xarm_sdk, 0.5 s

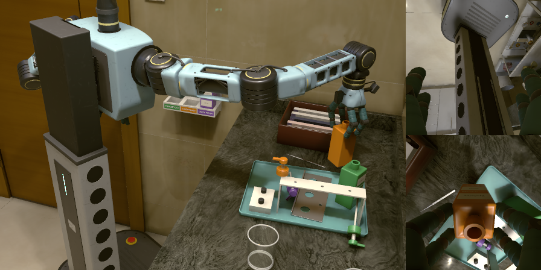R 444 -598 998, 0 0 -100, -34 -94 0, 45, tips 19 -30 131, 19 32 131, -19 32 131, -19 -30 131. L 155 227 791, -41 -39 -83, 54 -83 12, 112, tips 19 66 131, 19 -66 131, -19 -66 131, -19 66 131. Base. Camera -650 -1152 1644, 59 63 -51, 73 -68 1
right.set_servo_cartesian([444.2, -598.1, 998.4, 179.9, -0.2, -20.0])
right.set_gripper_position(346)
right.move_thumb(18.6, -29.5, 130.5)
right.move_index(18.6, 32.2, 131.0)
right.move_middle(-18.6, 31.6, 131.0)
right.move_ring(-18.6, -30.3, 130.8)
left.set_servo_cartesian([155.5, 227.2, 790.5, 171.5, 33.4, 28.3])
left.set_gripper_position(850)
left.move_thumb(18.6, 66.1, 131.0)
left.move_index(18.6, -66.1, 131.0)
left.move_middle(-18.6, -66.1, 131.0)
left.move_ring(-18.6, 66.1, 131.0)
base.move(0.0, 0.0, 0.0)

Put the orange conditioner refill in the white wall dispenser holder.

right.set_servo_cartesian([468.5, -431.2, 1049.5, 180.4, -0.4, -45.3])
right.set_gripper_position(234)
right.move_thumb(18.6, -8.3, 123.9)
right.move_index(18.6, -1.6, 118.9)
right.move_middle(-18.6, -1.1, 119.0)
right.move_ring(-18.6, 1.9, 119.1)
left.set_servo_cartesian([155.7, 227.3, 790.4, 171.4, 33.4, 28.2])
base.move(0.1, 0.1, 0.0)
